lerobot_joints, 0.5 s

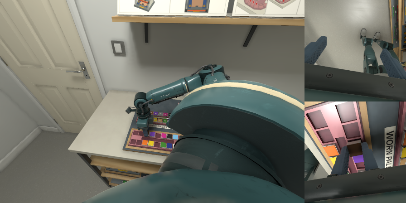R joints 55 72 -83 111 -104 74 10, 334 -335 46, -14 3 -99, 49 -86 -10, 27. L joints -5 120 15 118 121 -83 32, 347 350 357, 0 0 -100, 0 -100 0, 110. Torso joints 494. Base. Head -52 41. Camera 82 -66 590, 47 -59 -66, -78 -62 0
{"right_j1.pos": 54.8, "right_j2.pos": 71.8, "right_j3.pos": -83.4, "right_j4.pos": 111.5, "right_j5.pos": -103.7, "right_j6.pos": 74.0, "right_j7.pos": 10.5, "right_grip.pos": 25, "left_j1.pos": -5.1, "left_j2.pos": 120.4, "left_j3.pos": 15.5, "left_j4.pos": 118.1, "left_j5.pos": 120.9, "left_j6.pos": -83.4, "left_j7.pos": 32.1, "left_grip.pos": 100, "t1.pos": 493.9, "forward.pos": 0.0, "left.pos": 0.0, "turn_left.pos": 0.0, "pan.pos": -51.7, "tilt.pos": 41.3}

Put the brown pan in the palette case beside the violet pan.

{"right_j1.pos": 52.4, "right_j2.pos": 73.8, "right_j3.pos": -84.3, "right_j4.pos": 115.8, "right_j5.pos": -112.9, "right_j6.pos": 68.3, "right_j7.pos": 15.6, "right_grip.pos": 0, "left_j1.pos": -5.3, "left_j2.pos": 120.5, "left_j3.pos": 15.5, "left_j4.pos": 118.1, "left_j5.pos": 121.0, "left_j6.pos": -83.4, "left_j7.pos": 32.1, "left_grip.pos": 100, "t1.pos": 493.9, "forward.pos": -0.1, "left.pos": -0.1, "turn_left.pos": 0.0, "pan.pos": -51.6, "tilt.pos": 41.3}
